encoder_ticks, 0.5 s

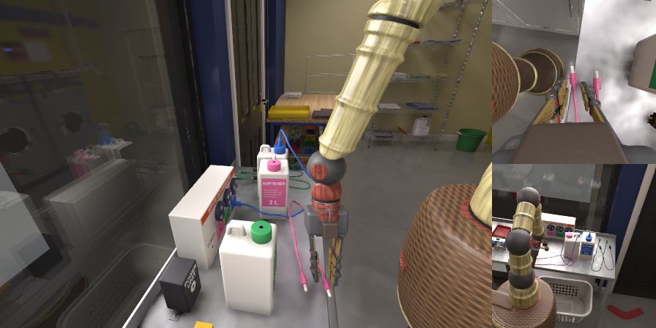R joints -13 6 53 104 30 23 -127, 389 137 29, -10 17 -98, 93 37 -3, 28. Torso joints 292. Camera 383 574 539, 39 -81 -44, -91 -41 -5
1903,2114,2652,3237,2388,2308,605,28,292

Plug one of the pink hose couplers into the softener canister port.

1903,2147,2626,3204,2355,2327,639,28,293
